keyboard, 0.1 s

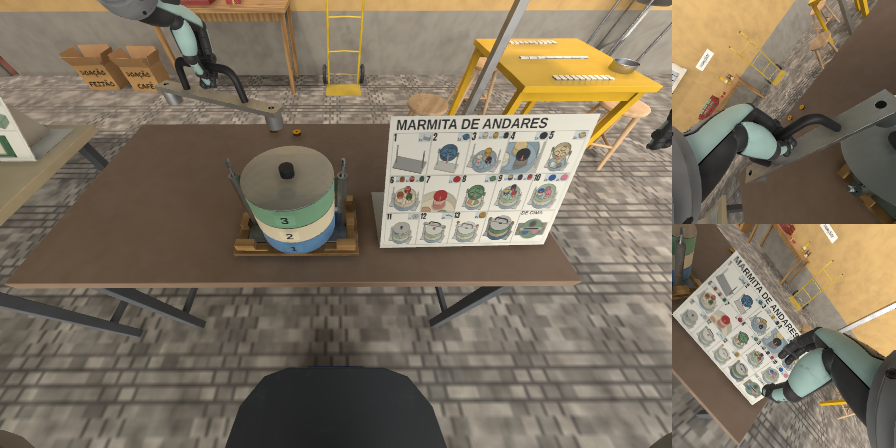R 412 169 218, -1 100 -1, -17 0 99, 42, tips 13 12 105, 17 66 105, 3 67 105. L -208 165 398, 0 100 0, -12 0 -99, 0, tips 12 -42 102, 18 -41 104, 4 -38 104. Base. Head 0 43. Camera 505, 0 82 57, 100 0 0

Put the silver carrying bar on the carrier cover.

L> d19 s2 q4
